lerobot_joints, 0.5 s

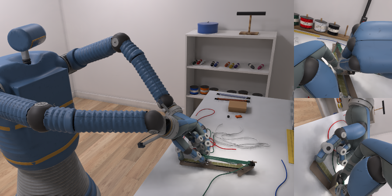R joints 91 11 83 38 -45 -42 -101, 998 -7 62, 64 13 -76, -12 99 7, 5, tips 28 53 198, 30 96 200, 11 72 101, -19 68 90. L joints 115 1 14 73 -47 18 80, 950 16 28, 22 -70 -68, -97 -24 -7, 49, tips 29 -26 198, 27 -131 200, 11 -72 101, -19 -69 90. Torso joints 59. Camera 1230 -939 729, -43 82 -39, 89 44 -4
{"right_j1.pos": 91.1, "right_j2.pos": 10.8, "right_j3.pos": 83.5, "right_j4.pos": 38.1, "right_j5.pos": -45.4, "right_j6.pos": -42.1, "right_j7.pos": -101.4, "right_grip.pos": 3, "right_thumb_x.pos": 28.5, "right_thumb_y.pos": 52.7, "right_thumb_z.pos": 197.5, "right_index_x.pos": 29.7, "right_index_y.pos": 95.7, "right_index_z.pos": 199.5, "right_middle_x.pos": 11.0, "right_middle_y.pos": 72.1, "right_middle_z.pos": 101.1, "right_ring_x.pos": -18.6, "right_ring_y.pos": 68.4, "right_ring_z.pos": 90.3, "left_j1.pos": 115.4, "left_j2.pos": 0.6, "left_j3.pos": 13.9, "left_j4.pos": 72.9, "left_j5.pos": -47.1, "left_j6.pos": 17.9, "left_j7.pos": 80.1, "left_grip.pos": 32, "left_thumb_x.pos": 29.4, "left_thumb_y.pos": -26.0, "left_thumb_z.pos": 198.1, "left_index_x.pos": 26.8, "left_index_y.pos": -130.9, "left_index_z.pos": 199.7, "left_middle_x.pos": 11.3, "left_middle_y.pos": -71.8, "left_middle_z.pos": 100.9, "left_ring_x.pos": -18.6, "left_ring_y.pos": -68.6, "left_ring_z.pos": 90.2, "t1.pos": 58.6}

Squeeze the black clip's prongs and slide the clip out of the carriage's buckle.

{"right_j1.pos": 90.5, "right_j2.pos": 9.2, "right_j3.pos": 84.4, "right_j4.pos": 34.3, "right_j5.pos": -44.9, "right_j6.pos": -43.0, "right_j7.pos": -103.4, "right_grip.pos": 0, "right_thumb_x.pos": 28.7, "right_thumb_y.pos": 75.0, "right_thumb_z.pos": 190.6, "right_index_x.pos": 33.0, "right_index_y.pos": 72.9, "right_index_z.pos": 191.6, "right_middle_x.pos": 11.0, "right_middle_y.pos": 72.1, "right_middle_z.pos": 101.0, "right_ring_x.pos": -18.6, "right_ring_y.pos": 68.5, "right_ring_z.pos": 90.2, "left_j1.pos": 115.2, "left_j2.pos": 0.7, "left_j3.pos": 14.1, "left_j4.pos": 73.3, "left_j5.pos": -47.6, "left_j6.pos": 17.7, "left_j7.pos": 80.0, "left_grip.pos": 22, "left_thumb_x.pos": 27.4, "left_thumb_y.pos": -44.6, "left_thumb_z.pos": 194.9, "left_index_x.pos": 29.8, "left_index_y.pos": -102.6, "left_index_z.pos": 196.6, "left_middle_x.pos": 11.3, "left_middle_y.pos": -71.9, "left_middle_z.pos": 100.7, "left_ring_x.pos": -18.5, "left_ring_y.pos": -67.8, "left_ring_z.pos": 90.5, "t1.pos": 58.4}
